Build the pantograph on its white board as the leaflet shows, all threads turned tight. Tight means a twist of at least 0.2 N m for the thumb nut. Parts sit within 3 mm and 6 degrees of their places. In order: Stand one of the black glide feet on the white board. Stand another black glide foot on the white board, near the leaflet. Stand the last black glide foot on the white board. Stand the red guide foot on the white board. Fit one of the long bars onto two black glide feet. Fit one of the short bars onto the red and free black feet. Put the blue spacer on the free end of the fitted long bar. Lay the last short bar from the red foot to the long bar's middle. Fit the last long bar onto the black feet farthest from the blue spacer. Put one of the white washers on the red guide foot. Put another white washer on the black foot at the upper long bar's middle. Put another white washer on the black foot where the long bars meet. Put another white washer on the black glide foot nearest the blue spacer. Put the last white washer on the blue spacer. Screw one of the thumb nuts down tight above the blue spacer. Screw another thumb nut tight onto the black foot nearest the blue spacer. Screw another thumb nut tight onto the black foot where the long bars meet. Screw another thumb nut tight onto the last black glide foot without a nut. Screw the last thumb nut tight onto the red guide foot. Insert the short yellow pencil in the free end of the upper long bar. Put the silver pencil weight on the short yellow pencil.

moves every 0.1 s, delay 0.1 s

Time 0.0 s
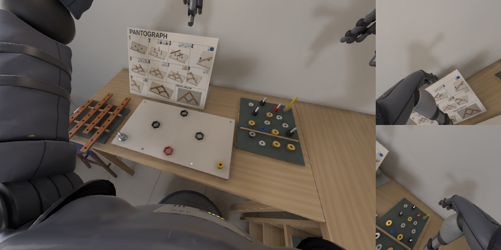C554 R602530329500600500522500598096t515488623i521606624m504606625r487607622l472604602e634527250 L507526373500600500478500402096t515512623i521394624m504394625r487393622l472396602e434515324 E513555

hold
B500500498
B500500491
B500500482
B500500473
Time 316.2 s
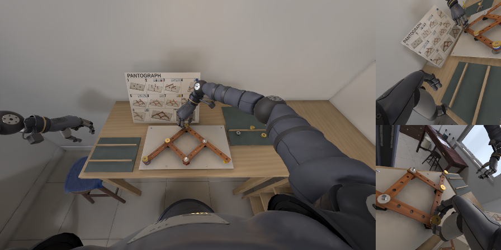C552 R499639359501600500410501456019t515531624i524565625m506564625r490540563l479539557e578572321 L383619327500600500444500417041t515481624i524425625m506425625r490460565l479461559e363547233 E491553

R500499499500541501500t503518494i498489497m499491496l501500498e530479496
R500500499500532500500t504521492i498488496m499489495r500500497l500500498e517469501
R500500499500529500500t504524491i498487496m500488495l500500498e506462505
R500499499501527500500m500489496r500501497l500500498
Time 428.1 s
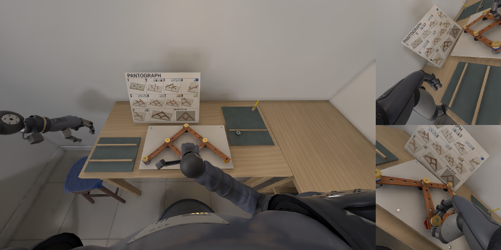C552 R500640309501600500474500597029t514525624i524569625m506569625r491540563l479539557e575627261 L383619327500600500444500417041t515481624i524425625m506425625r490460565l479461559e363547234 E491553

R500500500500448501500r499500502l500500502
R500499500500449501500
R501499501499449501500r500500502
R501500501499448501500r500501501
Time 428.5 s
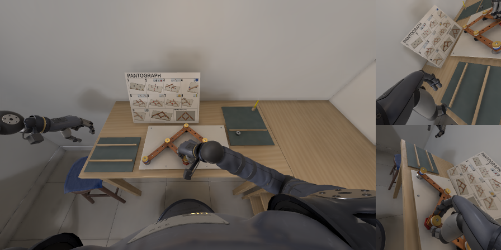C552 R500640308501600500413501550029t514525624i524569625m506569625r490540565l478539559e595615276 L383619327500600500445500417041t515481624i524425625m506425625r490460565l479461559e363547234 E491553

R501500501499448501500
R501499502499449501500
R500499502499449501500
R499499501500448501500e478488532
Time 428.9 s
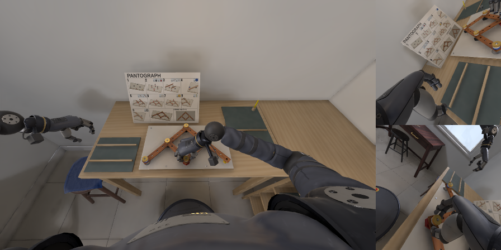C552 R501640309501600500404501474029t514525624i524569625m506569625r490540566l479539559e596603292 L383619327500600500445500417041t515481624i524425625m506425625r490460565l479461559e363547233 E491553

R499499501500448500500i500499500
R499499501499449500500t501502500i499498500m500499500
R499499501499449500500t501512498i499493499m500495499r500500498l500500499
R499500501500448500500t500503501i500495500m500496501r500500501l500500501
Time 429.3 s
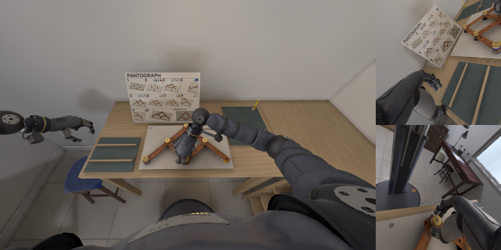C552 R500640309500600500451500413024t515528624i523567625m506567625r490540565l478539559e582599305 L383619327500600500445500417041t515481624i524425625m506425625r490460565l479461559e363547233 E491553

R499500500500449500500t500502501i500495500m500496501r500500501
R499500500500461500500t500503499i500498499m500499499r500500501l501500501e470486518
R500500501500481499500t502518494i499492497m500494496r500500498l501500498
R501500501500508499500t502523492i498489497m500492496r500500497
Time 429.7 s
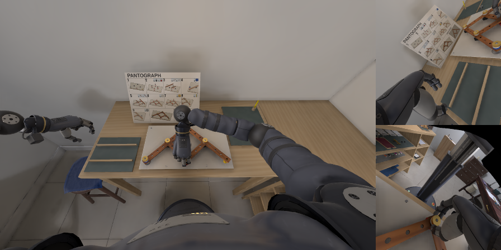C552 R500640309500600500505500400019t516530624i524565625m506565624r490540566l479539559e570594312 L383619327500600500445500417041t515481624i524425625m506425625r490460565l479461559e364547234 E491553

R502500500500534500500t502520493i498489497r500500497l501500497 L501499500
R502499499501548501500t502520493i498487496m500491497r500500497l501500497
R501500499501552500500t503521492i498486495m499489496r500500497
R501500499500552500500t505525491i498485495m499488496r500500497l500500498
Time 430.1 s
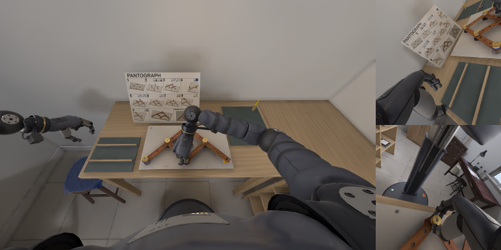C552 R500640309501600500445501417017t513531623i524564625m506564624r490540562l479539556e583598305 L383619327500600500444500417041t515481624i524425625m506425625r490460565l479461559e363547233 E491553

R501500499500552500500t506528488i497484494m499487495r500500497l500500498
R501500499500553500500t506530487i497483494m500487495l500500498
R501500499500553501500r500501497l500501498
R500500499501552501500l500501498
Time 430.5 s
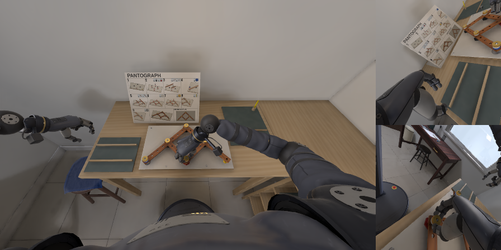C552 R500640309501600499402500481017t514532623i524564625m506563624r490540559l479540553e598602292 L383619327500600500444500417041t515481624i524425625m506425625r490460565l479461559e363547233 E491553

R500500499501552500500
R500500499500552500500e494528465
R499500499500552500500t506529487r499501499l500501499
R499500499501553500500
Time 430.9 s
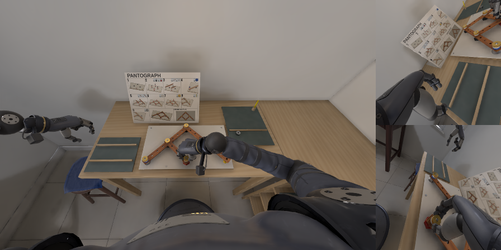C552 R500640309500600499417501556017t514532623i524564625m506563624r490541557l479541552e596613278 L383619327500600500445500417041t515481624i524425625m506425625r490460565l479461559e363547233 E491553

R499500499501553500500
R499500500500553499500i497482494r500502499
R499500500500553499500
R499500500501551499500e442518480
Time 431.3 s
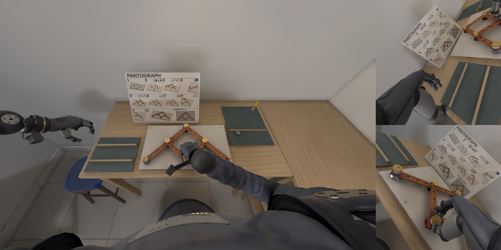C552 R500640309499600499482500598016t512532623i524564625m506564624r490543556l478541551e575626264 L383619327500600500445500417041t515481624i524425625m506425625r490460565l479461559e363547234 E491553

R499499500500549499500
R500499500500540499500t511530487e446508475
R500500500500521499500
Rt514530487
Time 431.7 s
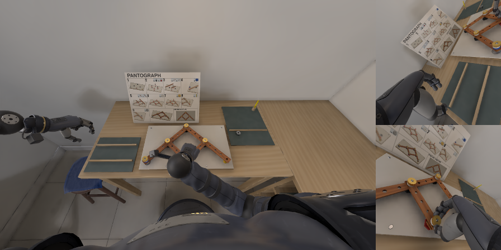C552 R500640309500600500536500593016t508532623i524562625m506564625r490543556l478541551e556630256 L383619327500600500444500417041t515481624i524425625m506425625r490460565l479461559e364547233 E491553

R501499500500501500500
Rt516530487m499486494
Rt510519494i498490497m499491497
Rt502503499i500498499m500499499
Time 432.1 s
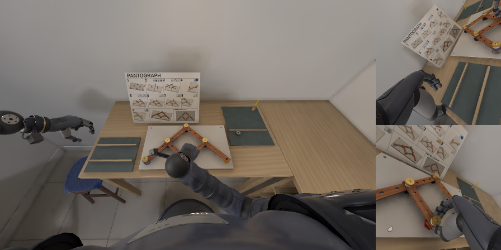C552 R500640309500600500536500593016t509532623i524563625m506564625r490543556l478541551e556630256 L383619327500600500445500417041t515481624i524425625m506425625r490460565l479461559e363547233 E491553

Rt500499500i500501500m500501500
Rt500498500i500503500m500503500
Rt500497500i499504500m500504500
Rt501495500i500505500m500505500r500499501l500499501
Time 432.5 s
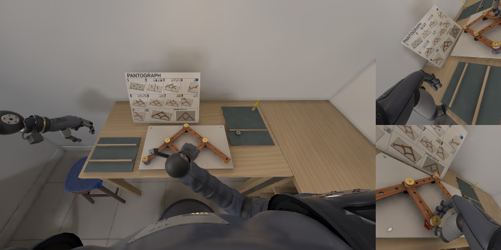C552 R500640309500600500537500593022t508529623i524566625m506567625r490543556l478541551e555630256 L383619327500600500445500417041t515481624i524425625m506425625r490460565l479461559e363547233 E491553

Rt504495501i500504500m500502500r500499502l500499504
Rt505496501i500502500r500498506l500499503
Rt505498501r500499504l501499506
Rr500499507
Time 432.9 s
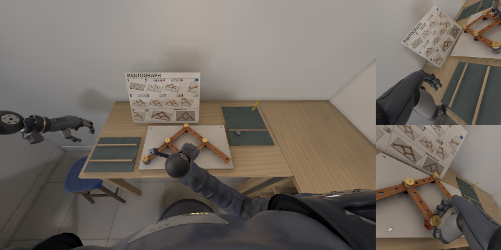C552 R500640309500600500537500593030t513524624i524569625m506569625r490541561l478540555e555630256 L383619327500600500445500417041t515481624i524425625m506425625r490460565l479461559e363547233 E491553

Rt502500500r500499505l501499504
Rr500499503l500500502
Rr500500502l500500501
R500499500r500500501e497500496
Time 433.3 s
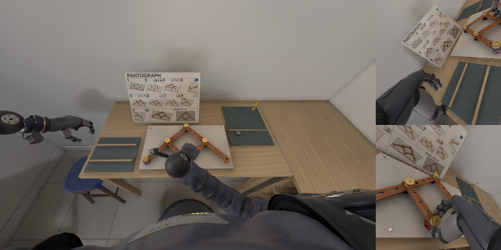C552 R500640309500600500537500593030t515524624i524569625m506569625r490540565l478539559e555630256 L383619327500600500444500417041t515481624i524425625m506425625r490460565l479461559e363547233 E491553

R500495499e493501493
R500490499e488501491
R500484500e482500487
R500482500e479499486
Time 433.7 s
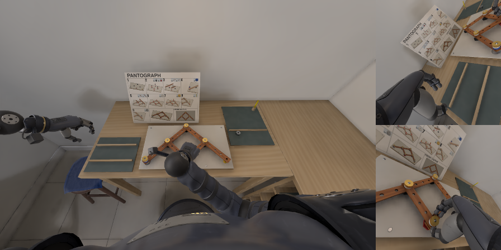C552 R500635309500600500537500593030t515524624i524569625m506569625r490540566l478539559e550630251 L383619327500600500444500417041t515481624i524425625m506425625r490460565l479461559e363547233 E491553

R500484500e481498488
R501489500e486498492
R501495500e493499496
hold
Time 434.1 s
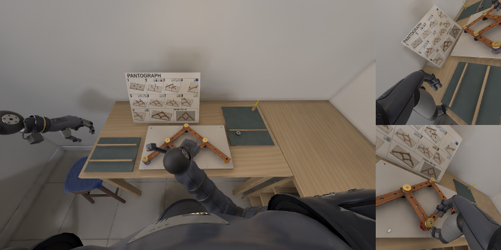C552 R500631308500600500537500593030t515524624i524569625m506569625r490540566l478539559e544629248 L383619327500600500444500417041t515481624i524425625m506425625r490460565l479461559e364547233 E491553

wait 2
Rt500498501i500504501m500498499
Rt500488502i498515502m499486490
Rt500475501i495525501m499476473
Rt500470499i495529499m500477461
